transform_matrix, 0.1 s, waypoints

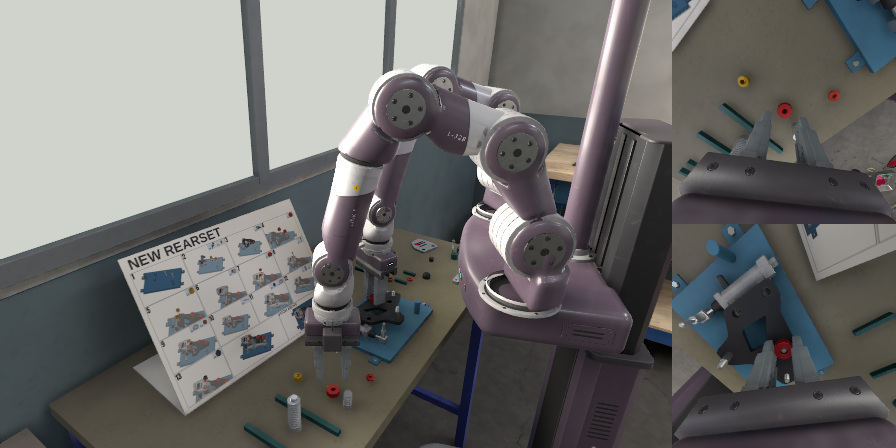R 335 -17 55, 0 0 -100, 75 -67 0, 25. L 367 260 61, 0 -1 -100, -97 -26 0, 35. Base. Camera 204 871 623, 23 -89 -39, -97 -25 0
right matrix: 0.666 0.746 -0.004 0.335 0.746 -0.666 0.002 -0.017 -0.001 -0.004 -1.000 0.055; gripper: 0.025
left matrix: 0.256 -0.967 0.000 0.367 -0.967 -0.256 -0.006 0.260 0.006 0.001 -1.000 0.061; gripper: 0.035
base: 0.000 0.000 0.000

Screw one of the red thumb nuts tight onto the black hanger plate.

right matrix: 0.687 0.727 -0.005 0.335 0.727 -0.687 0.001 -0.017 -0.002 -0.004 -1.000 0.055; gripper: 0.000
left matrix: 0.256 -0.967 0.000 0.367 -0.967 -0.256 -0.005 0.260 0.005 0.001 -1.000 0.061
